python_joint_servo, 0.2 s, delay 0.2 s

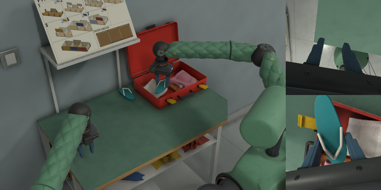R joints 104 34 -97 87 -77 93 -68, 856 -135 928, -5 -1 -100, 86 51 -4, 46. L joints 107 75 -93 120 101 -100 46, 616 433 941, 0 0 -100, 1 -100 0, 37. Torso joints 462. Camera -408 791 1978, 69 -43 -58, -55 -83 -3
right.servo_j([1.822, 0.589, -1.697, 1.527, -1.339, 1.623, -1.180])
right.gripper.move(0.046)
left.servo_j([1.875, 1.312, -1.617, 2.092, 1.758, -1.742, 0.805])
left.gripper.move(0.037)
torso.move(0.462)

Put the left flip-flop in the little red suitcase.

right.servo_j([1.834, 0.615, -1.725, 1.508, -1.316, 1.622, -0.937])
right.gripper.move(0.044)
